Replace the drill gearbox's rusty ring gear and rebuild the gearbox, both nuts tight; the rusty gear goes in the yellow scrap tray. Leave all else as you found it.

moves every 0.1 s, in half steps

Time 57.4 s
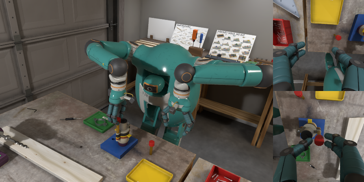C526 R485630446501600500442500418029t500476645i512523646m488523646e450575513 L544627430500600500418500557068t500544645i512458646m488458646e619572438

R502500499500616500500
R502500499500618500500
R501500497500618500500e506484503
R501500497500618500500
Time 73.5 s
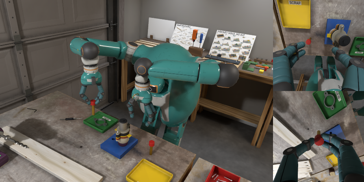C526 R453622468500600499595500533014t500483645i512515646m488515646e428577536 L506629447500600500418500557068t500544645i512458646m488458646e583571434

R439506543502596499500e472494552 L411504538
R441514542503594501500 L421510535
R446522539501592502500 L443524525
R453540535500592500500 L466542517
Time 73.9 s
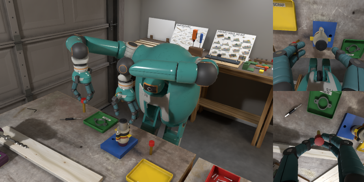C526 R440626477500600500593500463014t500483644i512515646m488515646e422577548 L491633453500600500418500557068t500544645i512458646m488458646e565572438

R464554525500588500500 L485542506
R474562519500582500500e488516527 L496530500
R484570512500576500500e491518517 L500516500
R494572506500572500500e494522506
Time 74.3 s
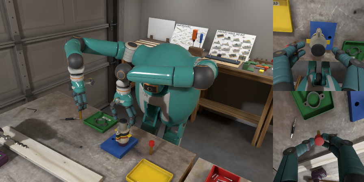C526 R435638481500600500560500420014t500484644i512515646m488515646e419581554 L490638454500600500418500557068t500544645i512458646m488458646e563575438

R499576503502566499500
R500572500500558500500
R502564499499544498500t500514494i500488495m500489496
R502552499497532499500t500511496i500490497m500492497
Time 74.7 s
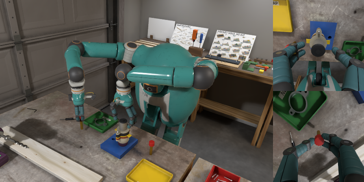C526 R435654481501600500521500402014t500483644i512515646m488515646e418588553 L490639454500600500418500557068t500544645i512458646m488458646e563576438

R500536500498518501500t500512495i500489496m500491496
R500524500t500509497i500492498m500494498
R500512500t500503499i500497499m500498499
Rt500499500i500501500m500501500
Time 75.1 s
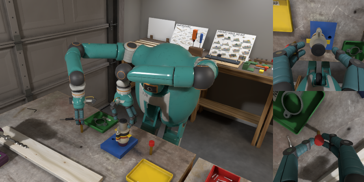C526 R435659481501600499513499401016t500482645i512516646m488516646e418591553 L490639454500600500418500557068t500544645i512458646m488458646e563575438

Rt500498500i500502500m500502500
R498502501t500497500i500503500m500503500
R500488500t500496500i500504500m500504500
R503470501t500496500i500505500m500505500
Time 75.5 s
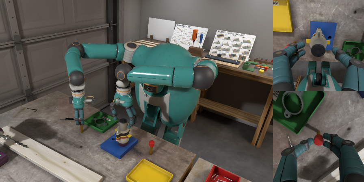C526 R435658481501600500513500401024t500478645i512520647m488519646e417590553 L490639454500600500418500557068t500544645i512458646m488458646e563576438

R507448505t500488500i500512500m500512500
R517430514t500481501i500519500m500519501
R534418524t500482501i500519500m500519501e503454517
R549414534m500513500e504450519
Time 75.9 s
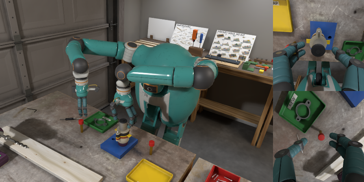C526 R441642485501600499513499401060t500460646i512538647m488538647e418583556 L490639454500600500418500557068t500544645i512458646m488458646e563576438

R556416538e504456519
R553426537e504462516
R538446527
R525468516
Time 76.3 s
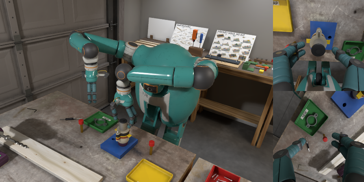C526 R451628492501600499513499401067t500457646i512542647m488542646e418575560 L490639454500600500418500557068t500544645i512458646m488458646e563576438

R511486508
hold
R500500500
hold
L500502500
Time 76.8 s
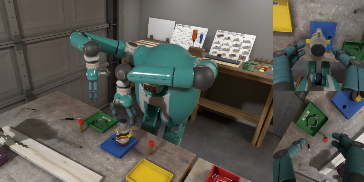C526 R452627493501600500513500401067t500457646i512542647m488542646e419574560 L490639454500600500418500557068t500544645i512458646m488458646e563576438

L500510500499502498500
L500522500
L500536500499500498500
L500546500498500497500
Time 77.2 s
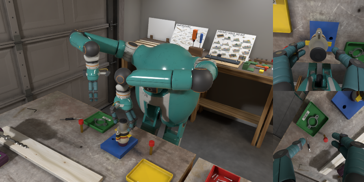C526 R452627493501600500513500401067t500457646i512542647m488542646e419574560 L490645454501600499418501558068t500544645i512458646m488458646e562578437

L501538502
L498524501t500495500i500504500m500504500
L500512500t500488500i500512500m500512500
L500504500t500488500i500512500m500512500
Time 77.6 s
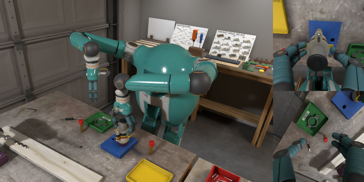C526 R452627493501600500513500401067t500457646i512542647m488542646e419574560 L490649454502600499419502558055t500536645i512465646m488464647e561581437

Lt500499500i500501500m500501500
Lt500494499i500503500m500503500
Lt500485496i500510498m500510498
Lt500478494i500517496m500517496
hold
L500496500t500478494i500519496m500518496
L500488500
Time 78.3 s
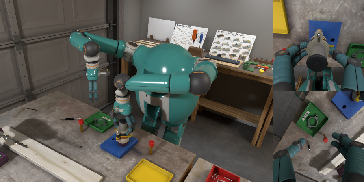C526 R452627493501600500513500401067t500457646i512542647m488542646e419574560 L490649454502600499419502558050t500534645i512467646m488467646e561581437

L500476500
L500466500i500518496
L500460500
L504456500
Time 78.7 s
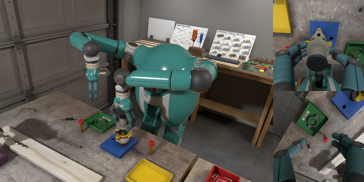C526 R452627493501600500513500401067t500457646i512542647m488542646e419574560 L490643454502600499419502558050t500534645i512467646m488467646e562578438

R502500499 L512454498
R508502491 L535468492
R520506479 L561486486
R542510460 L586496477e585488480
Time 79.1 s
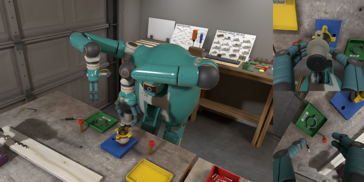C526 R454628491501600500513500401067t500457646i512542647m488542646e419574557 L497636453502600499419502558050t500534645i512467646m488467646e569574436

R557514443 L603498474e602488482
R567518432 L609500473e609494487
R573520429 L610500475e613498494
R573518427 L608498476e615498504
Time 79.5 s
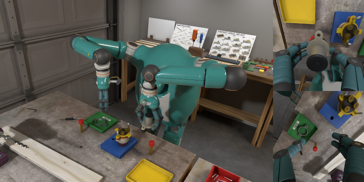C526 R468631476501600500513500401067t500457646i512542647m488542646e426576539 L521636447501600499419502558050t500534645i512467646m488467646e593573433

R573520427 L605500475e613500512
R575518426 L601508475e605502519
R573524429500502500500 L589524480e587508520
R561528438 L571542483e572514517
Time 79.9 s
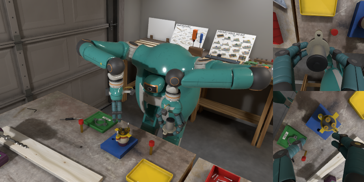C526 R484636460501600501512501401067t500457646i512542647m488542646e440578521 L543639442501600499419502558050t500534645i512467646m488467646e616573437

R545534454 L550560488e550518511
R525534475 L530580492
R509530492 L514592497500500500500
R500518500 L504594500
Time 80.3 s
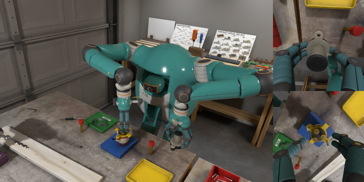C526 R491643454501600501512500401067t500457646i512542647m488542646e446582514 L551656439502600499419502558050t500534645i512467646m488467646e622580437

L500582500
L500560500
L500534500
L500516500
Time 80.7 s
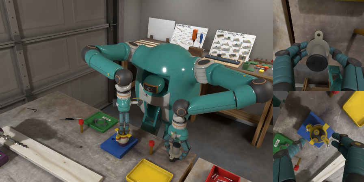C526 R491644454501600500512500401067t500457646i512542647m488542646e446583514 L551670439502600499419502558050t500534645i512467646m488467646e620586435

hold
hold
hold
R500510500 L499504503t500481496i500515498m500514498
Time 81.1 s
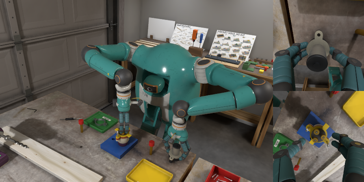C526 R491644454501600500512500401067t500457646i512542647m488542646e446583514 L551671439502600499419502558050t500534645i512467646m488467646e620587435

R499522503498500501500 L498508501t500484497i500513498m500512498
R499534503 L500510500t500486497i500511498m500511498
R498540501497500499500 L500506500t500490499i500508499m500508499
R500534500 L500504500t500496500i500503500m500503500
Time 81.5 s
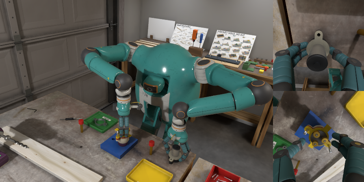C526 R491651454501600499512499401067t500457646i512542647m488542646e445586514 L551673439502600499419502558051t500534645i512466647m488466646e619588435

R500520500t500504499i500496500m500496500 Lt500501500i500499500m500499500
R501510502t500512499i500488500m500488500 Lt500501500i500498500m500498500
R500504500t500503500i500497500m500497500 Lt500503500i500497500m500497500
Rt500502500i500498500m500498500 Lt500504500i500496500m500496500
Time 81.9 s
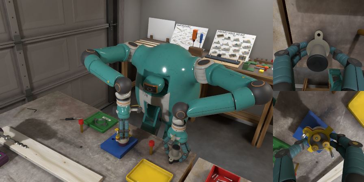C526 R491654454501600499512498401054t500464645i512535647m488536647e444588514 L551673439502600499419502558055t500537646i512464647m488464647e619588435

Ri500499500 L500498500t500508500i500493500m500493500
Rt500505500i500496500m500496500 L500490500t500506500
Rt500508499i500494499m500494499 L500478500
Rt500510498i500493499m500492499 L500460500
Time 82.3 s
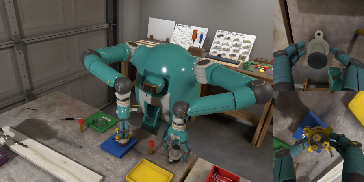C526 R490653454501600499512498401052t500465646i512534647m488535647e444588514 L551671439502600498419502558068t500543646i512458647m488458647e620587435

R500498500 L500444500e509468508
R500496500t500509498i500492499m500492499 L500428500e511460512
R500494500 L500416500
R500492500i500493499 L500418500
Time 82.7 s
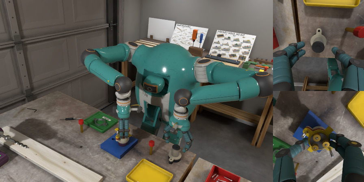C526 R491653454501600498512498401049t500466645i512533647m488534646e445588514 L551655439501600498419502558069t500544646i512458647m488458647e623579438

R500490500 L500430500
L500450500
L500470500
L500488500
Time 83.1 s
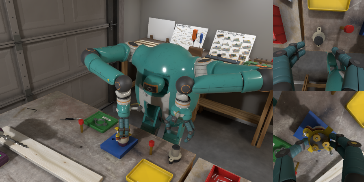C526 R491651454501600498512498401049t500466645i512533647m488534646e445587514 L551644440502600499419502558069t500544646i512458647m488458647e624575439

L499496498
hold
hold
R500488500
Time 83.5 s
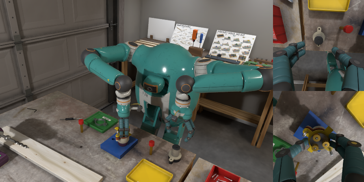C526 R491652454501600498512498401049t500466645i512533647m488534646e445587514 L551643439502600499419502558069t500544646i512458647m488458647e624575439

R500476500
R499464498
R497458499 L500498500
R491450505e496468509 L498488501
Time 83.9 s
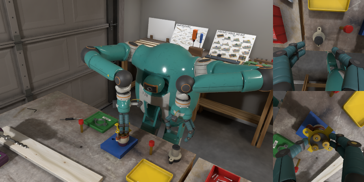C526 R491646454501600499512498401049t500466645i512533647m488534646e445584515 L551643439502600499419502558069t500544646i512458647m488458647e624575439

R481452511e488468516 L490478503
R460468527e469480531 L465476508
R438486542e451492548 L437480515
R419496552e440498564 L415486520
